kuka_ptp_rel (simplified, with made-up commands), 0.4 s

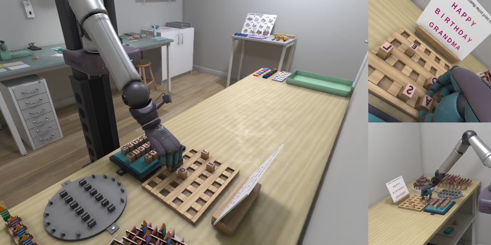R joints 36 65 23 82 -19 3 -15, 656 -163 39, 0 0 -100, 100 4 0, 14, tips 15 26 124, 15 67 125, 7 43 74, -10 40 66, -22 39 60. Torso joints 752. Camera 1024 -537 503, -55 66 -51, 76 65 2

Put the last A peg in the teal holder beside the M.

PTP_REL {A1 -0.17, A2 0.02, A3 -0.08, A4 -0.11, A5 0.06, A6 0.03, A7 0.07}
GRIP(9.9)
SET_thumb({thumb_x 0.2, thumb_y 4.2, thumb_z 0.0})
SET_index({index_x 0.0, index_y -3.1, index_z 0.1})
